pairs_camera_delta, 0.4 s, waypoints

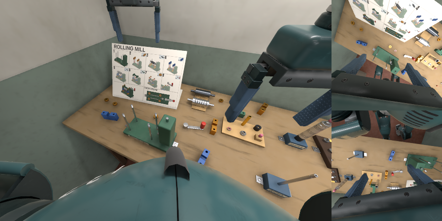R 175 9 189, 0 67 74, -100 -5 4, 110. L -86 -233 352, -1 67 74, 100 6 -4, 110. Base. Head 4 48. Camera 471, 0 -67 -74

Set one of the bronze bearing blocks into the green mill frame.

R: position x=+12 y=-31 z=+12 rotation rx=-2.8 ry=+7.9 rz=+9.9 grip=-10 | head pan=+0.0 tilt=-0.1
